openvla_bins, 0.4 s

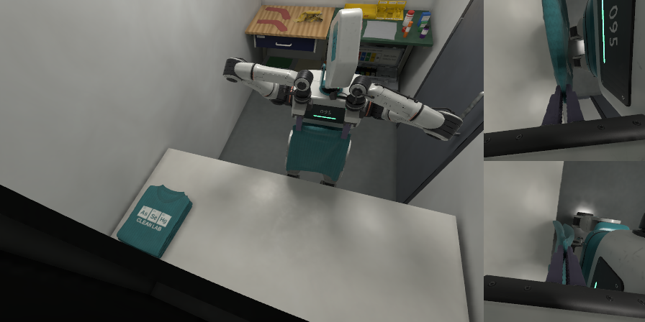R 268 -160 1131, 12 58 81, 33 -79 51, 7. L 456 -117 1073, 12 58 80, 33 -79 52, 9. Base. Camera 1218, -11 -58 -81

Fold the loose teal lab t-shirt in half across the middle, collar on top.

130 128 131 133 129 126 9 129 127 132 134 128 127 10 128 128 128
